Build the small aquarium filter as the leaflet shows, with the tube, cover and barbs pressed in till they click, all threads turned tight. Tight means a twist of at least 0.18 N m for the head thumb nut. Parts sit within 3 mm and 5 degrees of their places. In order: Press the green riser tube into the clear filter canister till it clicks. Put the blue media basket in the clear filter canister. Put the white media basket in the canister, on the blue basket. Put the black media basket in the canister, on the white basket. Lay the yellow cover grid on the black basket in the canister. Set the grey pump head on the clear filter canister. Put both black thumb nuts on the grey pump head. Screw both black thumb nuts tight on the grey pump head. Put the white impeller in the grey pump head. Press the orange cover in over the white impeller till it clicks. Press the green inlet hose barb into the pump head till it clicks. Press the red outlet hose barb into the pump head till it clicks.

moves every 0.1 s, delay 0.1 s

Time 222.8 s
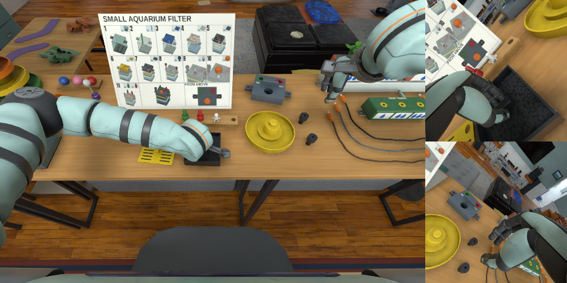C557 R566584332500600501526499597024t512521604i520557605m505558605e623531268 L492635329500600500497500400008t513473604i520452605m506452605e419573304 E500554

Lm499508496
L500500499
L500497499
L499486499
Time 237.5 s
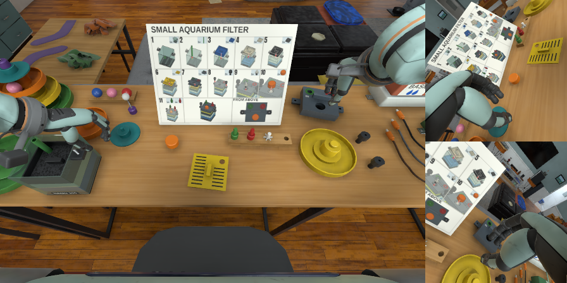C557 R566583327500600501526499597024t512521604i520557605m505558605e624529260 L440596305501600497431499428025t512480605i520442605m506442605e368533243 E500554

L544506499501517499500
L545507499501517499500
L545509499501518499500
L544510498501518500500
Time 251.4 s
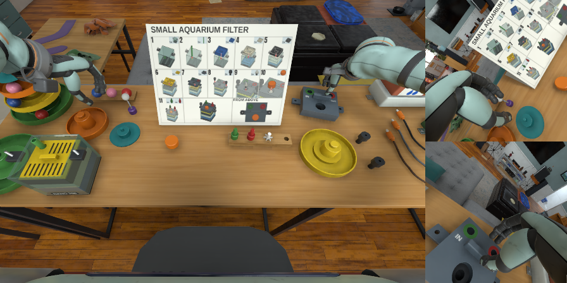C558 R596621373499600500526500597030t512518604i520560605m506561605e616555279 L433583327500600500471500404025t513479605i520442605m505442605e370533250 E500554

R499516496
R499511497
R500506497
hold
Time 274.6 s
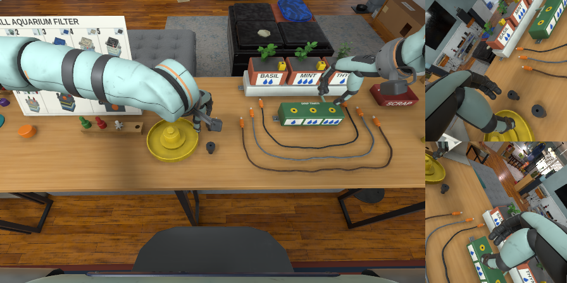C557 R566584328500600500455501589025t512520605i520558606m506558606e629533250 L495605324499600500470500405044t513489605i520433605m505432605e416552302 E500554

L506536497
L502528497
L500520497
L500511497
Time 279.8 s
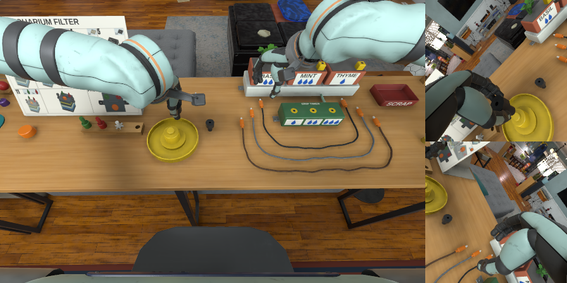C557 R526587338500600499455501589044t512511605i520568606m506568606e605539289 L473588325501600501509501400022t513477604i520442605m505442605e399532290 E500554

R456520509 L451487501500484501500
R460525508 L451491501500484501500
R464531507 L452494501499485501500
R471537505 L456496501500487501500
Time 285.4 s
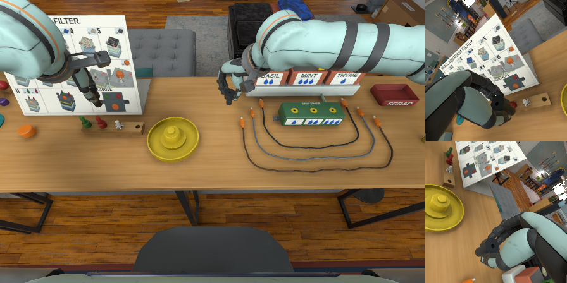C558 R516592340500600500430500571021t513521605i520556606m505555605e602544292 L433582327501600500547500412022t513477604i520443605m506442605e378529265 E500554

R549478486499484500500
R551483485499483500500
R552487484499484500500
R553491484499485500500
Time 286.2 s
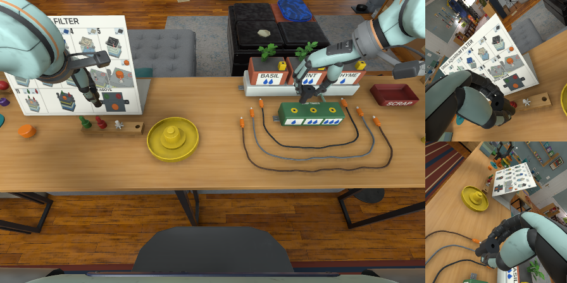C557 R558581329500600500406500534021t513521605i520556606m505555605e627540262 L432582327500600500547500412022t513477604i520443605m506442605e378529265 E500554

R531501491500494500500e500501500
R522501493500496500500
R512501495
hold
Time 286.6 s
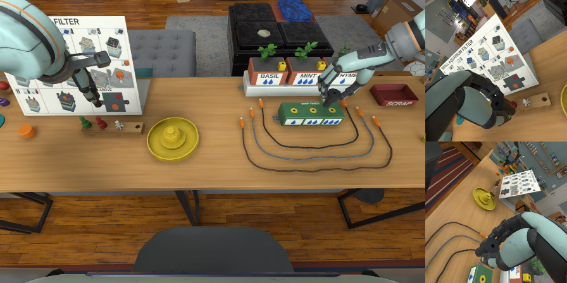C557 R567581326500600500404500527021t513521605i520556606m505555605e629539256 L432582327500600500547500412022t513477604i520443605m506442605e378529265 E500554

hold
hold
B500501500
B499505500
B499511500
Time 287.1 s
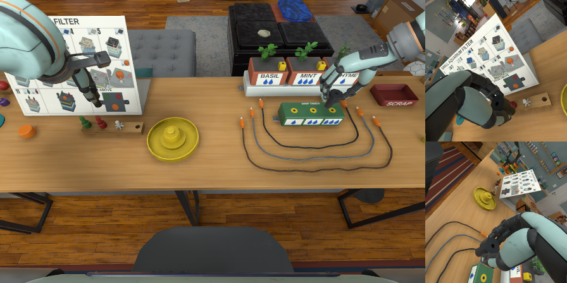C557 R567581326500600500404500528021t513521605i520556606m505555605e628539255 L432582327500600500547500412022t513477604i520443605m506442605e377529265 E500554

B499517500
B498522500
B497527500
B497532500
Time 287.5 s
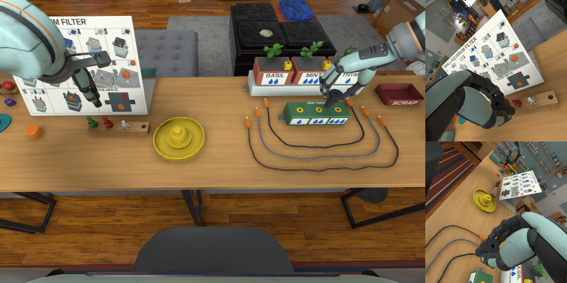C557 R567582327500600500404500527021t513521605i520556606m505555605e626539256 L432582327500600500547500412022t513477604i520443605m506442605e375529265 E500554

B497537499
B496542500
B495547500
B495551500
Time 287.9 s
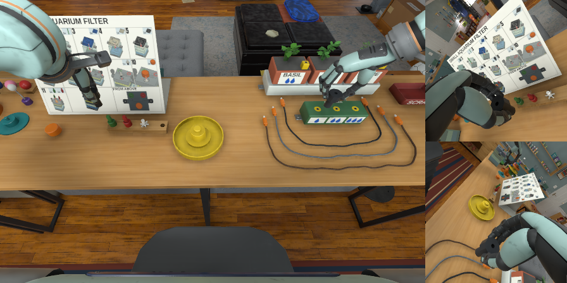C557 R567582327500600500404500528021t513521605i520556606m505555605e625539257 L432582328500600500547500412022t513477604i520443605m506442605e375530267 E500554

B494555500
B494558500
B494561500
B493564500
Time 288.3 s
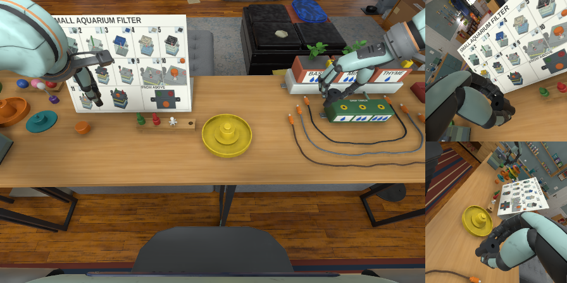C557 R567582329500600500404500528021t513521605i520556606m505555605e625540260 L432582330500600500547500412022t513477604i520443605m506442605e374530269 E500554

B493566500
B494568500
B494569500
B494571500
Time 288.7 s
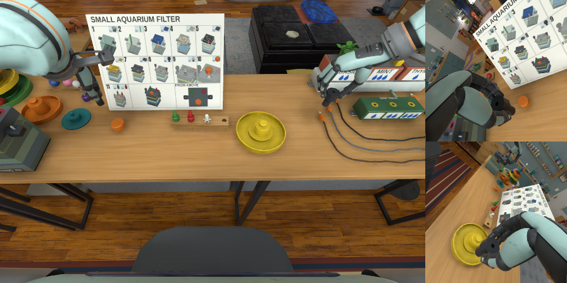C557 R567582330500600500404500528021t513521605i520556606m505555605e624541263 L432582331500600500547500412022t513477604i520443605m506442605e374531272 E500554

B495572501
Rt500514496m500494498 B496572501
B496572500
B496572500
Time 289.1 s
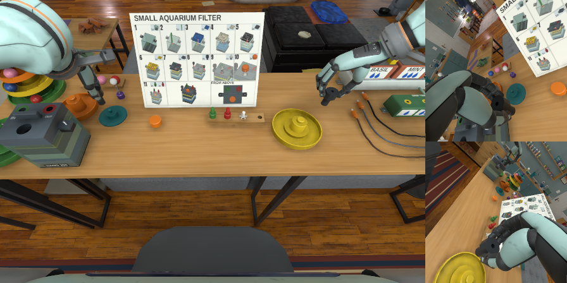C556 R567582332500600500404500528021t512521605i520556606m505555605e623542266 L432583333500600500547500412022t513477604i520443605m506442605e375532274 E500554

B496571500
B496569500
Lt499488497i500507498m499506498 B496567500
B496565500
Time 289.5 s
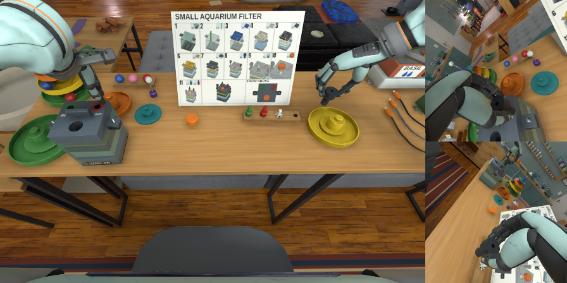C557 R567582332500600500404500528021t511521604i520556606m505555606e624542265 L432583333501600500547500412022t513477604i520443605m506442605e375532274 E500554

B495562500
B495559500
Lt502488497 B496555500
Lt502490498i499505499 B496551500
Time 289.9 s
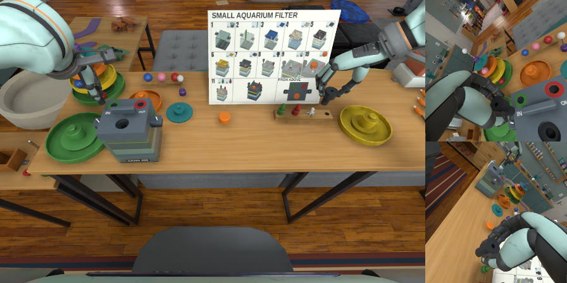C557 R567582332500600500404500528021t511521604i520556606m505555606e625542265 L432583333501600500547500412022t511477604i521444605m505442605e376532274 E500554

Lt502492498i499504499m500505498 B496547500
Lt502492498 B496543500
Lm500504499 B497539500
Rt502514497 B497534500
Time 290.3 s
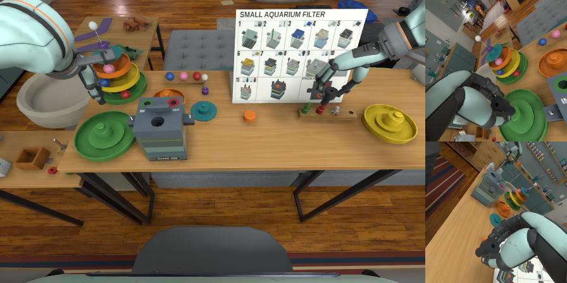C557 R567582332500600500404500528021t511521604i520556606m505555606e626542265 L432583333501600500547500412023t512478605i520443605m505443605e377532274 E500554

B498528500
B498523500
R504502499500500500500 B499518500
B499512500
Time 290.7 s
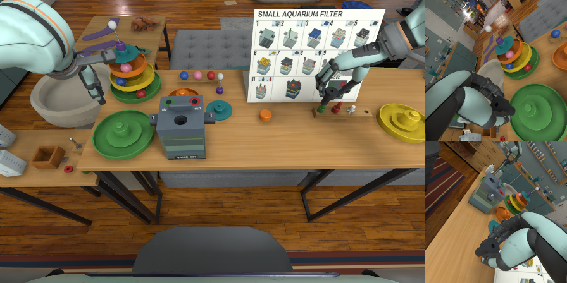C557 R568582332500600500404500528021t512521605i520556606m505555606e627542266 L433583333501600500547500412023t512478605i520443605m505442605e379532274 E500554

R502501499 B499506500
hold
hold
hold
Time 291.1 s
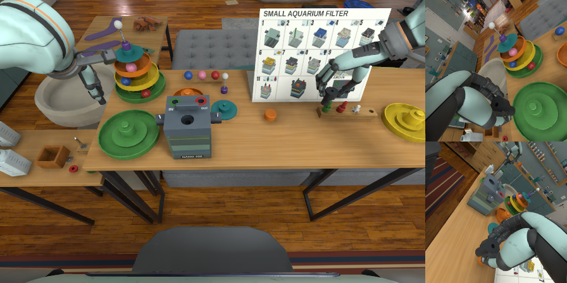C557 R568582332500600500404500528021t512521605i520556606m505555606e628542266 L432583333501600500547500412023t512478605i520443605m505442605e379532274 E500554

hold
Rt503514496
hold
hold
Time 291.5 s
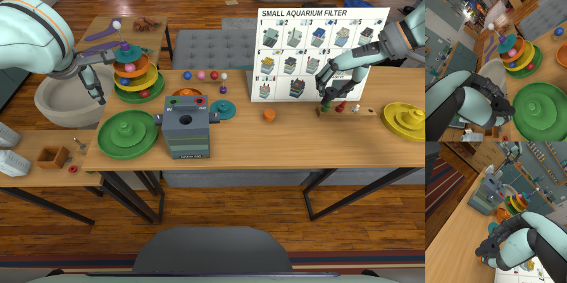C557 R567582332500600500404500528021t513521605i520556606m505555606e627542266 L432583333500600500547500412023t512478605i520443605m505442605e378532274 E500554

hold
hold
R488500500
R475499501
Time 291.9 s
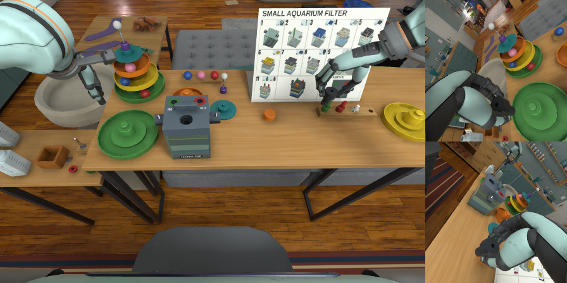C557 R565582332500600500404500528021t513521605i520556606m505555606e626542267 L432583333500600500547500412023t512478605i520443605m505442605e378532274 E500554

R464497501500499500500
R455495501500497500500
R450494502500495500500
R450493502500494500500
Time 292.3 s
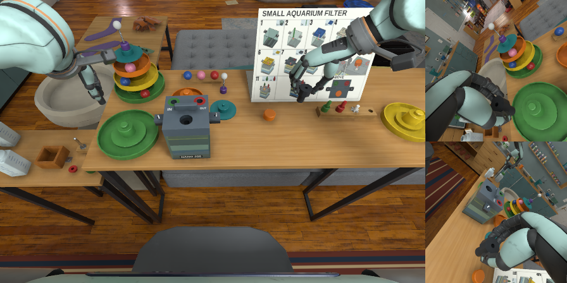C557 R547580334501600499403501523021t513521605i520556606m505555606e620544279 L432583333500600500547500412023t512478605i520443605m505442605e379532274 E500554

R450493502501491501500
R449494502501488501500t500514496i498491497
R450496502500485500500e461500536
R450499502500481501500e457500534 Lt502491498
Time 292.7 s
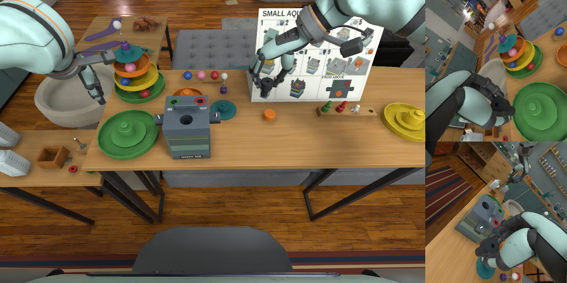C557 R524577335501600499400501505021t512521604i520556605m505555606e606544294 L432583333500600500547500412023t512478605i520443605m505442605e379532274 E500554

R454503502500476501500e456506530
R460507501501473501500
R469512501501472501500
R478515500500472500500
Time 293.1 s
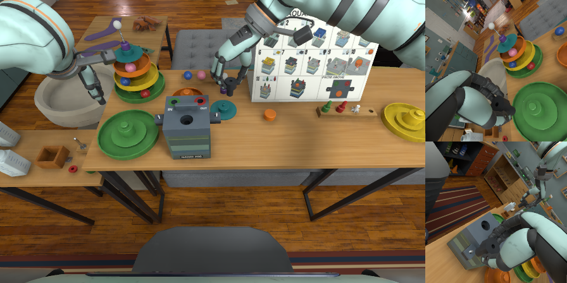C557 R507580336500600499406500466022t512521604i519556605m505555606e587549306 L432583333500600500547500412023t513478605i520443605m505443605e379532274 E500554

R486518499500473500500
R491519499501475501500
R495518499501478501500
R499517499500482500500
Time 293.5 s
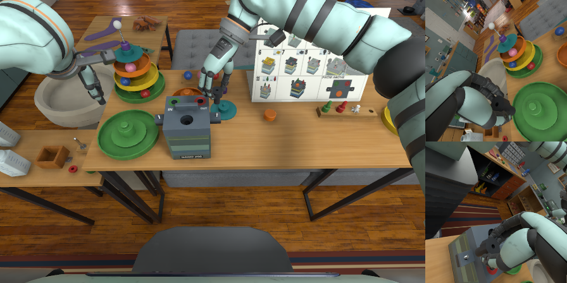C557 R501588336500600499426499433022t512521604i519556605m505555606e573554310 L432583333500600500547500412023t513478605i520443605m505443605e379532274 E500554

R501517499500490500500
R501515499
R501509498
hold
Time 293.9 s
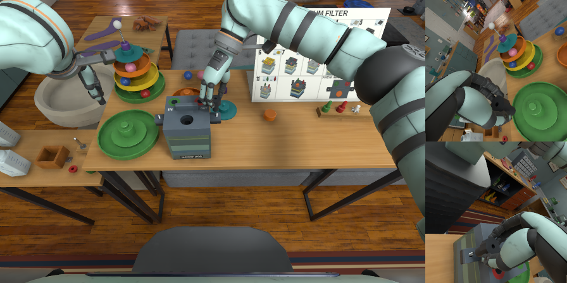C557 R501594336500600499432499426022t512521604i519556605m505555606e571557310 L432583333501600500547500412023t513478605i520443605m505443605e379531274 E500554

hold
hold
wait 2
R502501499
R502501500
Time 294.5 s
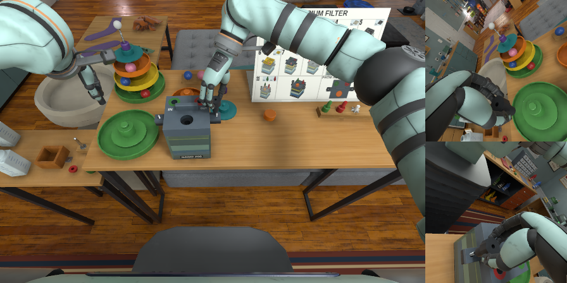C557 R501594336500600499432499426022t512521604i519556605m505555606e571557310 L432583333501600500547500412023t513478605i520443605m505443605e379532274 E500554

hold
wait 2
R501501498t502514496i499492498
R503502496
R504504496
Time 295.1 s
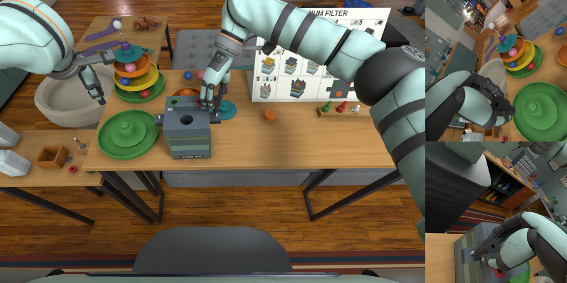C557 R501594336500600499432499426022t512521604i519556605m505555606e571557310 L432583333501600500547500412023t513478605i520443605m505443605e379532274 E500554

R503505498
R501505498
R500506498
R501507499
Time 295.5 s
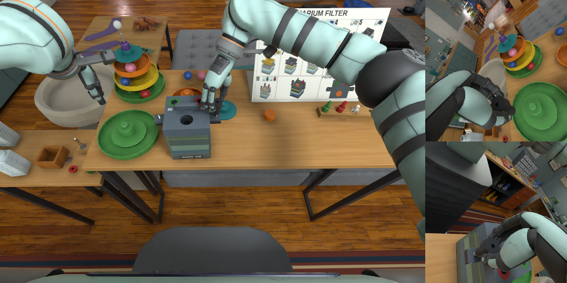C557 R502596336500600499432499426022t512521604i519556605m505555606e572559310 L432583333500600500547500412023t513478605i520443605m505443605e379532274 E500554

R501506499
R501506498
R501506498
R501504499
